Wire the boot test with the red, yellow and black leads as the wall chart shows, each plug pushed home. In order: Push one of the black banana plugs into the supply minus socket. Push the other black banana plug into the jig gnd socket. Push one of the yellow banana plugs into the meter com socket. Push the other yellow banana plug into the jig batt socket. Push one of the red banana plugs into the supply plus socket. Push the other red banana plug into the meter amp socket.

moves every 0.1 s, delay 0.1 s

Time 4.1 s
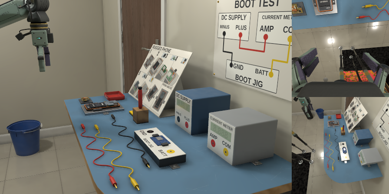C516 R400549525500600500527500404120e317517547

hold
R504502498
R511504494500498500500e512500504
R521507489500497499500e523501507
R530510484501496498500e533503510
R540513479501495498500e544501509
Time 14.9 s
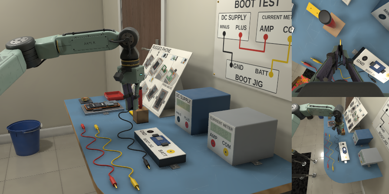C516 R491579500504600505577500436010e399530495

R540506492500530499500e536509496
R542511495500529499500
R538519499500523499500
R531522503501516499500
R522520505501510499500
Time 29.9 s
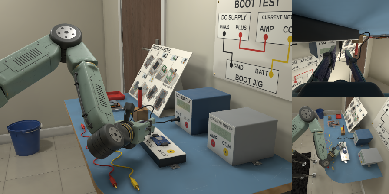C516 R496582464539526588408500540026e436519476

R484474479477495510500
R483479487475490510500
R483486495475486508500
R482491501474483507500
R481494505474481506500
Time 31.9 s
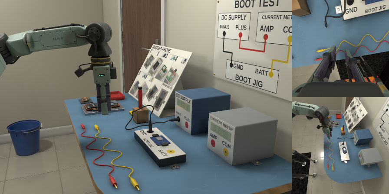C516 R463575481503600501533500405026e372527493

R487507523501449499500e482488492
R488506523501449499500e486489493
R488506523501448499500e489493495
R488507523501448500500e493507501
R488509522501450500500e494508501
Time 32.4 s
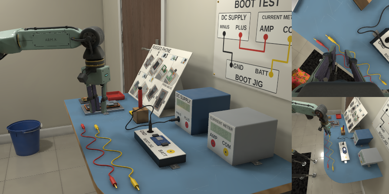C516 R456579494502600506596500472026e365524491

R490511519501455500500e495501499
R492513514501464500500e497496498
R495515508501473500500
R497516505501481500500
R500511502500489500500
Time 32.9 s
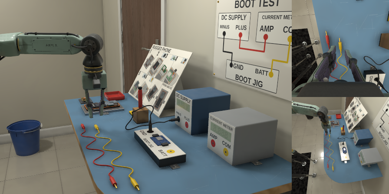C516 R452587501498600507593500536026e363525491

R500507500500494500500
R500503500
R500502500
hold
hold
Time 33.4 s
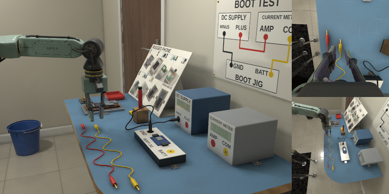C516 R452588501497600507592500539026e364525491

hold
R500505499500500500493
R501511498
R501516497
R501518498
R500516499e501504501
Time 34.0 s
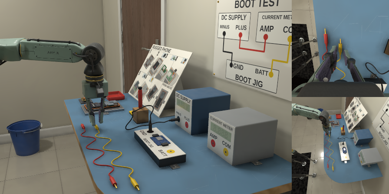C516 R453595500497600506592500539019e364528492

R500512500
R500507500
R500505500
hold
R500501500
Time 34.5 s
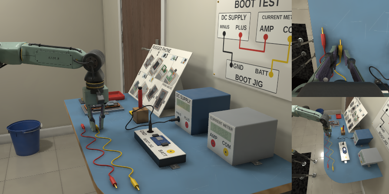C516 R453598500497600507592500539019e364529492

R500501500500500500481
hold
hold
hold
hold
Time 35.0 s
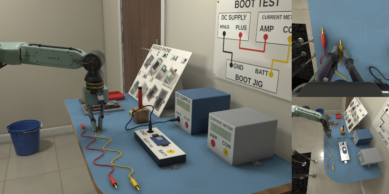C516 R453598500497600507592500539011e364530492

hold
hold
hold
R504494497
R509486494500502500500
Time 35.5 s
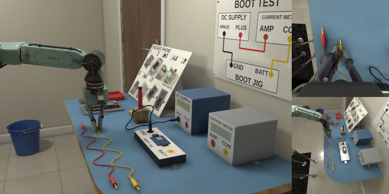C516 R454596499498600506592500538010e365529492

R515477490500503500500
R520469485500504500500
R526462477500508500500e526493503
R529461469500511500500e530496504
R529465460500516500500e533492501
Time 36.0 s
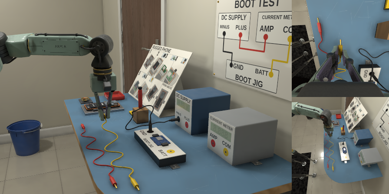C516 R465580489499600507596500527010e376525493

R526474453500520500500e533489498
R525481446500524500500e534491498
R525486444500526500500e538493497
R529492446499526500500e543496496
R535496449499527500500e549499494
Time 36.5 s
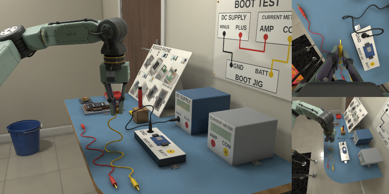C516 R479570461501600507599500484010e396520492

R543502456499527500500e553504492
R548507464500526500500e555508489
R552510469500526499500e554511486
R555512471500527499500e554513482
R556513472500526499500e552514478
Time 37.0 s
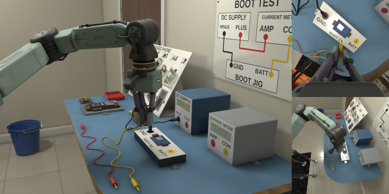C516 R505574442503600506579501439010e426524484

R556514473500526499500e550515475
R555517476500525499500e546516473
R554521481500524498500e542518472
R547525490500519498500e532519477
R536526499500513499500e521518484
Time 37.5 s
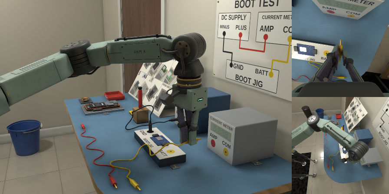C516 R535585430505600503543500410010e450533469

R525523504500509499500
R517518505500505499500
R510511505500503499500
R505506504
R502503502
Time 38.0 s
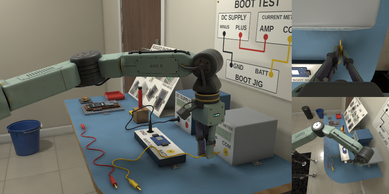C516 R542591431506600502536500407010e455539466

hold
hold
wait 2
R503501502
R506502504
R508501504
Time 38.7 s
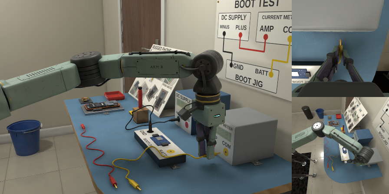C516 R543592432506600502536500407010e456539465

R508500503
R508500503
R507500503
R507500503
R507500503
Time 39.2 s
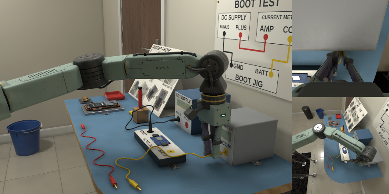C516 R547592434506600502536500407010e459540462

R508500504501500499500
R510500504
R510500504
R510500504
R508500504
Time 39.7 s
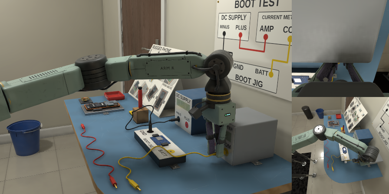C516 R550592435505600503536500407010e461541459

hold
hold
R503500501
R499500500e496495505
hold
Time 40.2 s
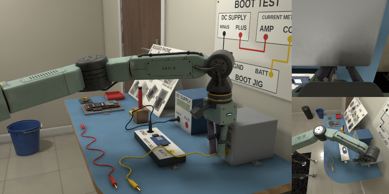C516 R550592435506600503536500407010e460540460

R499500500
hold
hold
R500500501499500500515
R501500501
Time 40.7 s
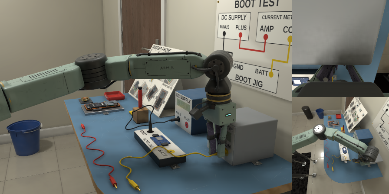C516 R550592435507600502536500407010e460540460

hold
hold
hold
hold
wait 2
R498492499
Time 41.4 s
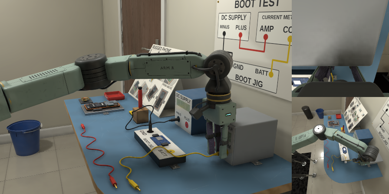C516 R550592435507600502536500407026e460540460

R494483498
R489472496
R482466493500502500500
R468469486500510500500e481481517
R454478481501521500500e472484526
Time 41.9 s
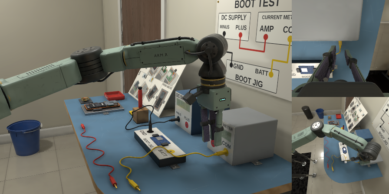C516 R542579431508600502530499405026e455533465

R445491478501530499500e468493531
R442501476500535499500e469504531
R443506476499536499500e471509528
R442507476499537500500e474511524
R443507476499537500500e477513520
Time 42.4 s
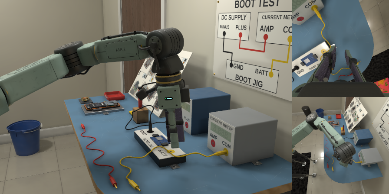C516 R512578419512599497470501405026e438533480

R445508476498537500500e480515517
R455512480498533500500
R466515485499528500500
R480516491499521501500
R490515496499515501500
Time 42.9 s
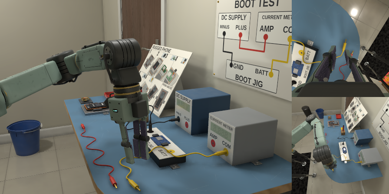C516 R490585410509599490423501437026e431542487

R496512498499509501500
R498508499500505501500
R500504500500503500500
R501502500500501500500
hold
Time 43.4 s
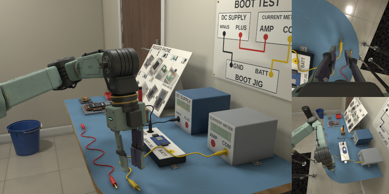C516 R489588409508599489418500442026e431545487

R500500500
hold
hold
R500505499500502500494
R499511498500503500500e500502500
R499516498500503500500
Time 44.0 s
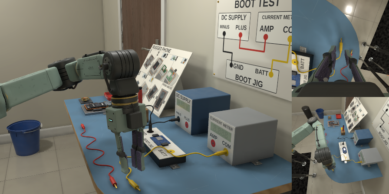C516 R489591409507599488417500445019e431546487

R500517499500503500500
R500516500
R500513500
R500508500
R500505500
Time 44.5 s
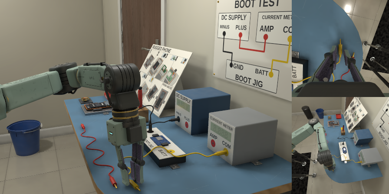C516 R489598409507599488416500447019e431550488

hold
R500501500
R500501500500500500480
hold
hold
hold
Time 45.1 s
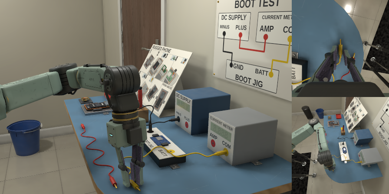C516 R489598409507599488415500447012e431550488

hold
hold
hold
hold
R501493501502500501500
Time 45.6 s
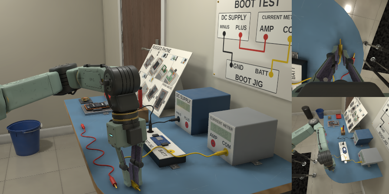C516 R489598409507599488415500447011e431550488

R503483503504500503500
R505472506508502505500
R507466509513505507500e520461481
R510468512518511509500e522445472
R511474513521515510500e523448467
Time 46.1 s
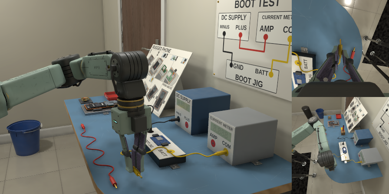C516 R492586412499600503413500451010e439534480

R511483513522518509500e523464467
R511490513522520508500e522478470
R512493513523520506500e519482472
R512493513524520504500e515483474
R512493513524521502500e511484477
